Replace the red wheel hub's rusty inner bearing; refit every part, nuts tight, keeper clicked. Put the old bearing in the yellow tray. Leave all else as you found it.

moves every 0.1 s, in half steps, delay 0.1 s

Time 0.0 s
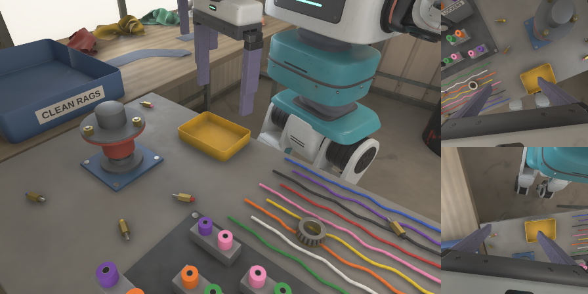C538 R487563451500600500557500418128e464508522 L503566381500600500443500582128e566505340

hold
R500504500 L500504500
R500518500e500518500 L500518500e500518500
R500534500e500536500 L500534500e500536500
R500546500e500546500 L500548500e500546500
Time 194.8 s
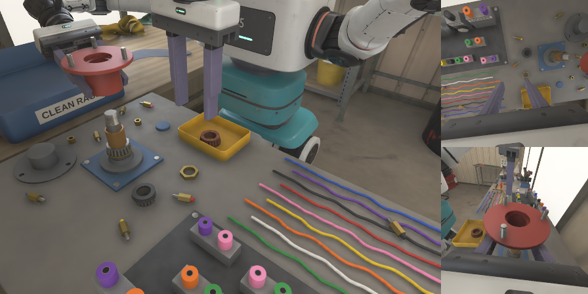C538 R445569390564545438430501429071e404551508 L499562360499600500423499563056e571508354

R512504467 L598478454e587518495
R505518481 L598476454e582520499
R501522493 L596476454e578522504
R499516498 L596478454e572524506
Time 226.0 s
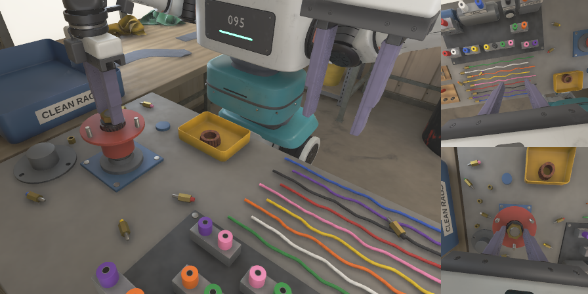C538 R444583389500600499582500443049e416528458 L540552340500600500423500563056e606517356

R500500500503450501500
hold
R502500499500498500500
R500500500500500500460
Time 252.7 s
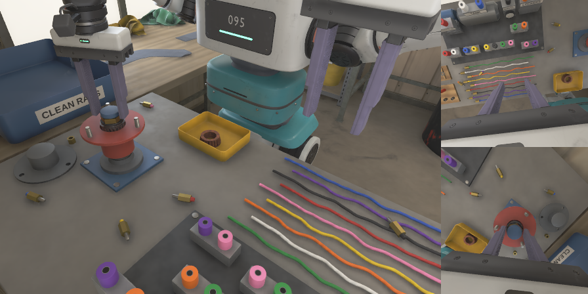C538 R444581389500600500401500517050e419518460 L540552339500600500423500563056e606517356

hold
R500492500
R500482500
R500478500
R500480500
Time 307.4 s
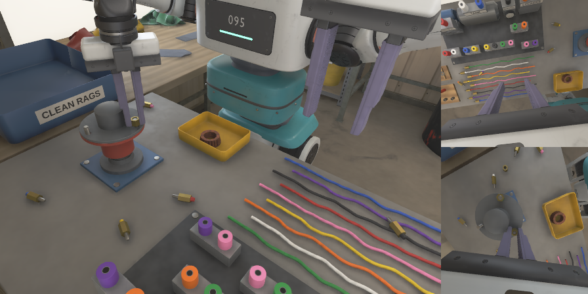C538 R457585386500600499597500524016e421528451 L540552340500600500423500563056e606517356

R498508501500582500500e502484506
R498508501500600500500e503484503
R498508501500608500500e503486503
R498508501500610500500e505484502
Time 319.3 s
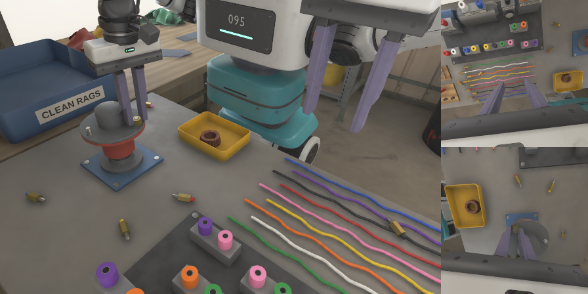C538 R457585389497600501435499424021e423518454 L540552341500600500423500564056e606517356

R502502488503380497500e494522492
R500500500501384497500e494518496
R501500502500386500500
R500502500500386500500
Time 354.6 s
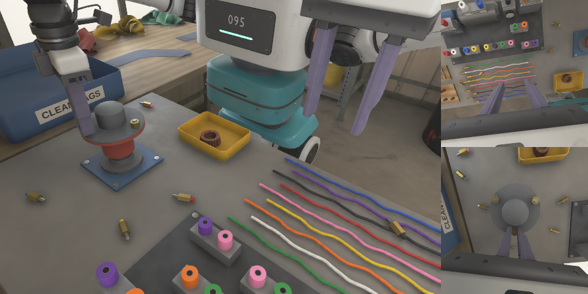C538 R434586379499600500543500410016e420527453 L540552339500600500423500563056e606517356

R500500500500612500500
R500500500500612500500
R500500500498610501500
R500500500498610501500
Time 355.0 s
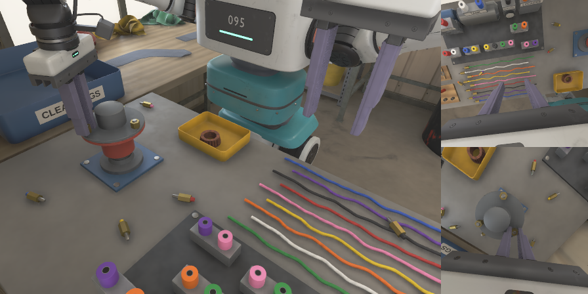C538 R434586379500600500452500412016e421524453 L540552340500600500423500563056e606517356

R500500500498610501500e504482505
R500500500498612501500
R500500500498612501500
R500500500498610501500
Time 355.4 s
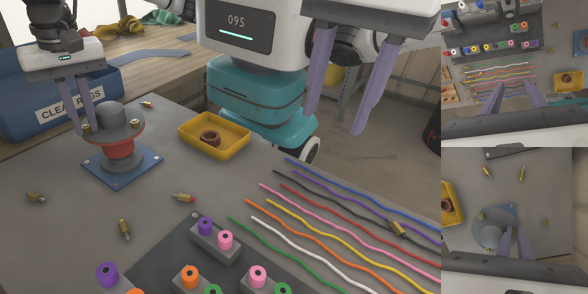C538 R434586379500600500406500467016e422521453 L540552339500600500423500563056e606517356

R500500500498610501500e508482503
R500502500498612501500
R500502500498612501500
R500502500500610500500
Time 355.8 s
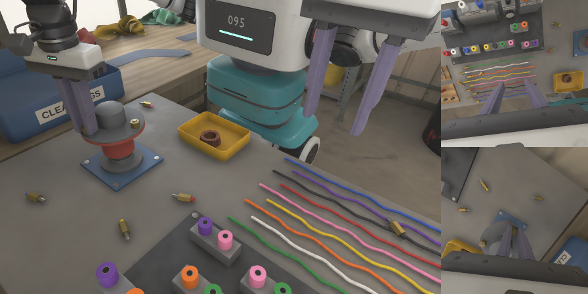C538 R434586379500600500412500548016e423517454 L540552339500600500423500563056e606517356

R500502500500610500500e512478502
R500502500500612500500
R500502500500612500500
R500502500500612500500
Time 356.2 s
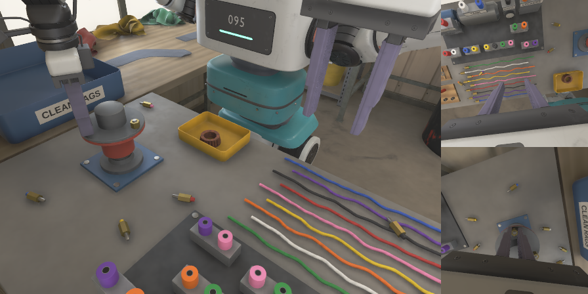C538 R434586379500600500487500599016e426513454 L540552340500600500423500563056e606517356

R500502500500610500500
R500502500500610500500
R500502500500610500500
R500502500500600500500e519478498
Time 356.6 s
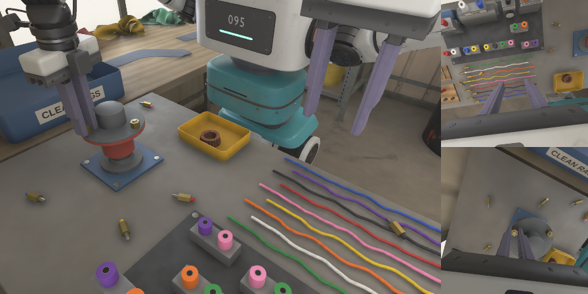C538 R434586379500600500556500583016e429510454 L540552340500600500423500563056e606517356

R500502500500584500510
R500502500500548500507
R500500500500516500500
hold
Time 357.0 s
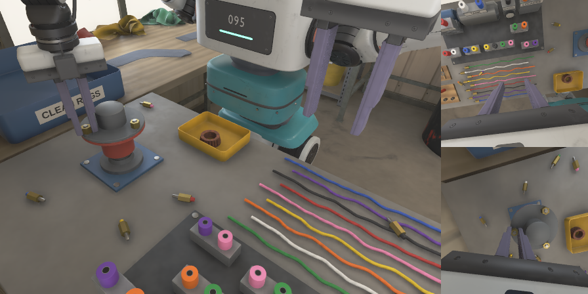C538 R433586379500600500589500545026e431507454 L540552339500600500423500563056e606517356

R500500500500494500500
R500500500500464500500
R500500500500432500500
R498500501500408500500
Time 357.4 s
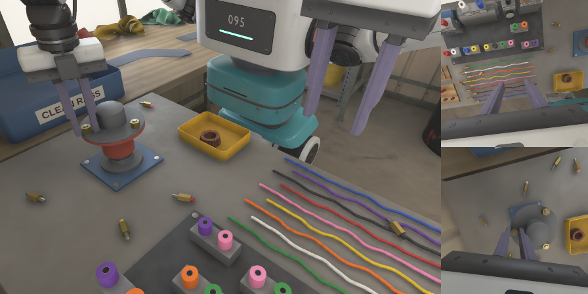C538 R434586379500600500574500567023e430508454 L540552339500600500423500563056e606517356

R500500500500394500500
R500500500500390500500
R499500498500390500500
R500500500500390500500
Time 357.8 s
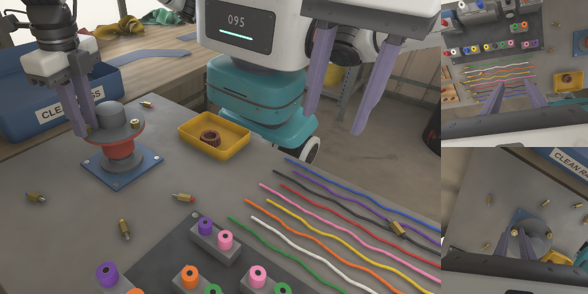C538 R433586380500600500513500599023e426513454 L540552339500600500423500563056e606517356

R500500500500388500500
R500500500500388500500e492512501
R500500500500390500500
R500500500500390500500
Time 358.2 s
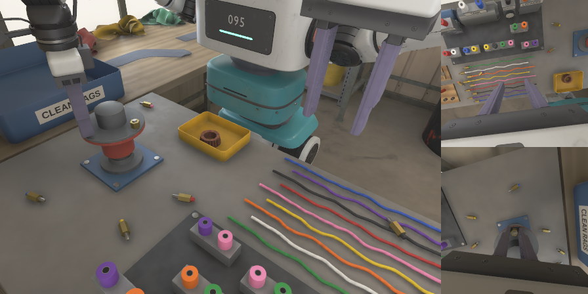C538 R433586379500600500428500569023e424516454 L540552339500600500423500563056e606517356

R500500500500388500500
R500500500500388500500
R500500500500392500500
R500502500500402500500
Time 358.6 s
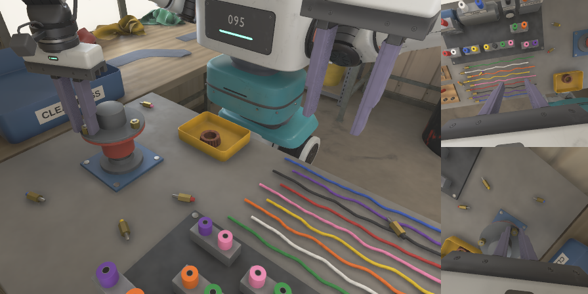C538 R434586379500600500400500503023e422521454 L540552339500600500423500563056e606517356

R500500500500416500500
R500500500500450500500
hold
R500500500500498500500
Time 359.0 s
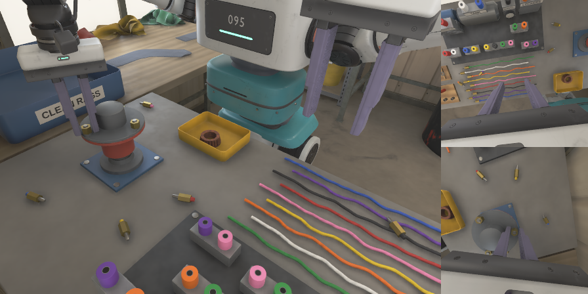C538 R433586379500600499411499455023e421522454 L540552339500600500423500563056e606517356

R500500500500500500477
hold
hold
hold
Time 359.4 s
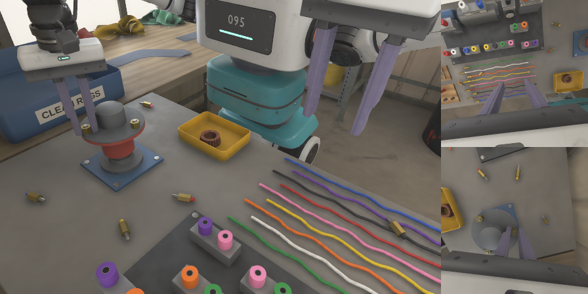C538 R433586380500600500411499454016e421522454 L540552340500600500423500563056e606517356

hold
hold
R500500500500528500500e506488499
R500500500500556500500
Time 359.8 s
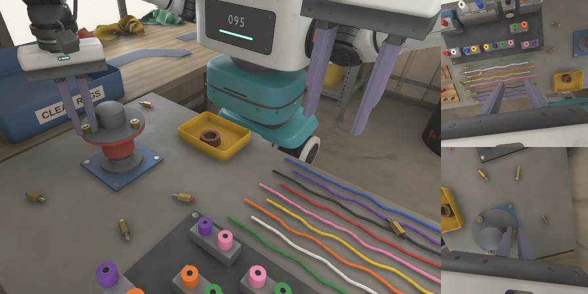C538 R433586380500600500405500468016e421521454 L540552340500600500423500563056e606517356

R500500500500580500500
R500500500500598500500
R500500500500606500500
R500500500500606500500
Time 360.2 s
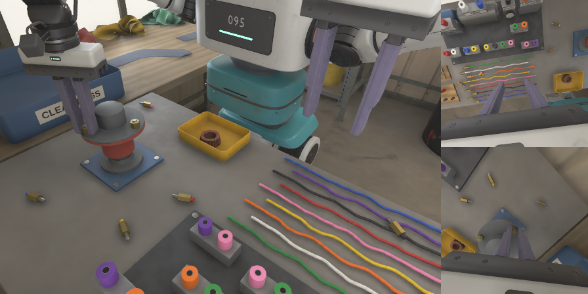C538 R434586380500600500404500530016e423519454 L540552339500600500423500563056e606517356

R500500500500606500500
R500500500500608500500e512480502
R500500500500608500500
R500500500500606500500
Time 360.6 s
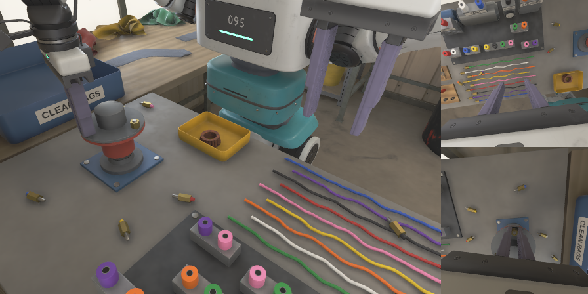C538 R434586379500600500455500589016e425515454 L540552339500600500423500563056e606517356

R500500500500606500500
R500500500500604500500
R498500501498590501500
R498500501498572501500e512482502
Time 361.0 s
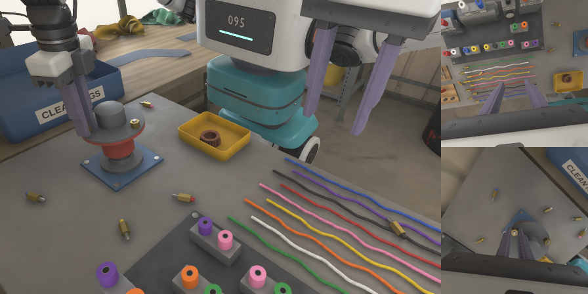C538 R434586379500600500528500596016e427512454 L540552339500600500423500563056e606517356

R498500501500558500500
R500500500500550500500
R500500500500546500500
R500500500500546500500
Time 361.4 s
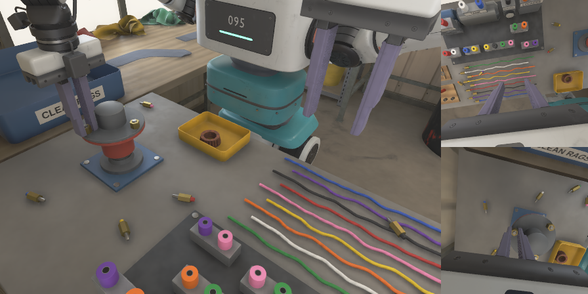C538 R433586380500600500563500578016e429510454 L540552340500600500423500563056e605517356

R501500497500548500500
R503500497498546501500
R504500494498530501500
hold
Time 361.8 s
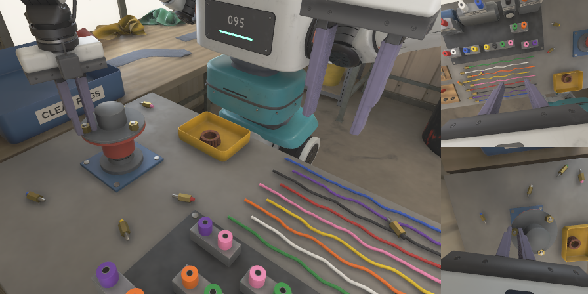C538 R433586380499600500582501557016e430508454 L540552340500600500423500563056e605517356

R506500493
hold
hold
R502500499500500500500
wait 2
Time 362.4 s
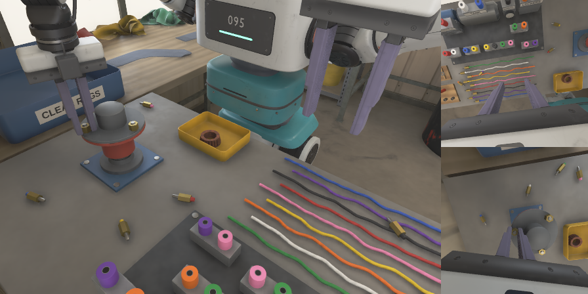C538 R433586380499600501582500557016e430508454 L540552339500600500423500563056e606517356

hold
R500500500500500500500
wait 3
R500500500500502500510
R500500500500502500507
hold
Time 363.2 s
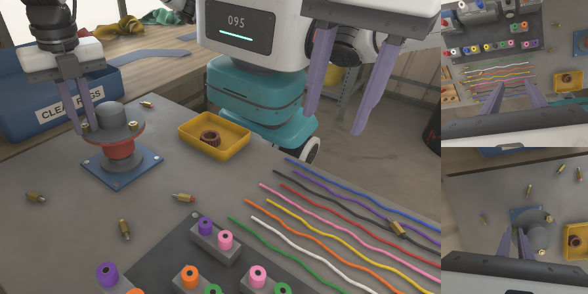C538 R433586380499600501582500557016e430508454 L540552339500600500423500563056e606517356

hold
R500500500499494498500
R503500497497464499500
R506500493497432499500
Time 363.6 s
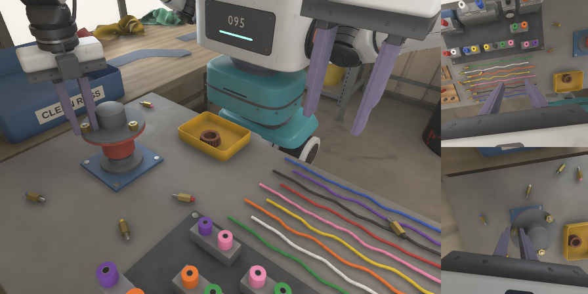C538 R433586380500600500579500561023e429509454 L540552339500600500423500563056e606517356

R505500496500408500500
R500500500502398499500
R498500501500402500500
R493500503501418502477
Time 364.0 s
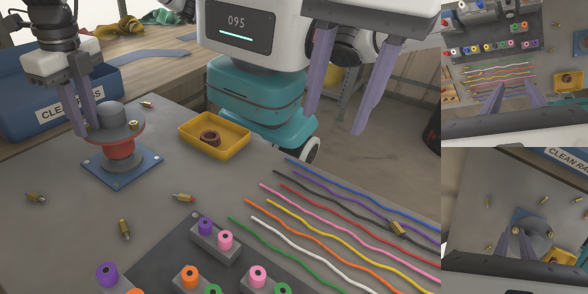C538 R435586379501600500523500597023e427513453 L540552339500600500423500563056e606517356

R483500507499450503500
hold
hold
hold
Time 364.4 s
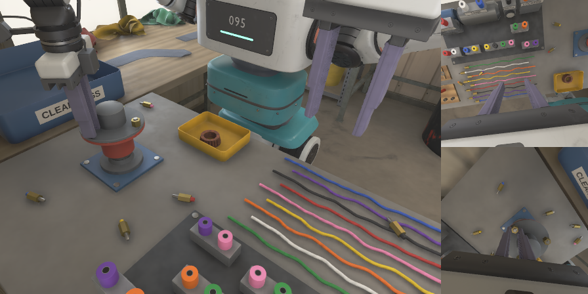C538 R435586380501600501494499600017e426514454 L540552340500600500423500563056e605517356

R494500496
hold
R495500493 L502500499
hold
